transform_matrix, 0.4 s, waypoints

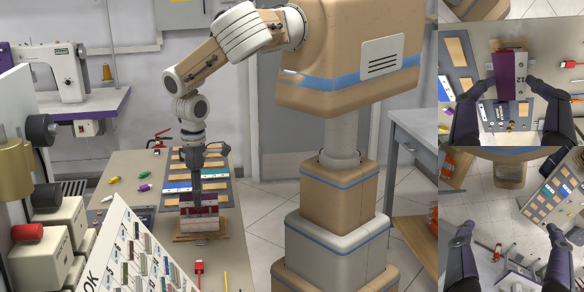R 283 30 527, 0 0 -100, 0 100 0, 126, tips 0 -74 146, 0 74 147. L 15 532 93, 0 1 -100, -81 58 1, 50, tips 0 33 146, 0 -33 146. Base. Camera -804 1058 623, 75 -55 -38, -61 -79 -6
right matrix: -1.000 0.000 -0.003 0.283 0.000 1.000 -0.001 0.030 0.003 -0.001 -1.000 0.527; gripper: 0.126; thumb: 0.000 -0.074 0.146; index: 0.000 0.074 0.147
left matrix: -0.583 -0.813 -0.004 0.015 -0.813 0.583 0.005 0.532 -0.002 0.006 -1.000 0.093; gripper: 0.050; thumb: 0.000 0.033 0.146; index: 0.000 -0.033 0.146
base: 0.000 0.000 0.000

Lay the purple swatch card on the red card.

right matrix: -1.000 0.000 -0.002 0.283 0.000 1.000 0.000 0.030 0.002 0.000 -1.000 0.528
left matrix: -0.573 -0.819 0.004 0.016 -0.819 0.573 0.003 0.533 -0.005 -0.002 -1.000 0.068; gripper: 0.035; thumb: 0.000 0.016 0.142; index: 0.000 -0.008 0.140
base: 0.001 0.000 0.000
